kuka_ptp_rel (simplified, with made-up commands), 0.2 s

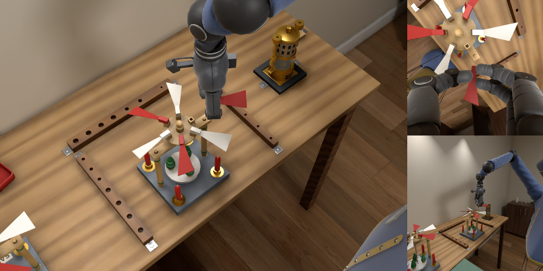R joints 145 16 -117 117 -65 40 -129, 601 -5 1118, 5 -10 -99, 70 -71 11, 4, tips 0 -16 159, 15 10 160, -15 11 160. Torso joints 554. Base. Camera 192 506 1972, 35 -42 -84, -76 -64 0

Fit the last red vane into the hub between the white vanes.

PTP_REL {A1 0.60, A2 -1.83, A3 -0.72, A4 -2.01, A5 1.91, A6 -0.07, A7 -14.23}
GRIP(0.0)
SET_torso({t1 -0.9})
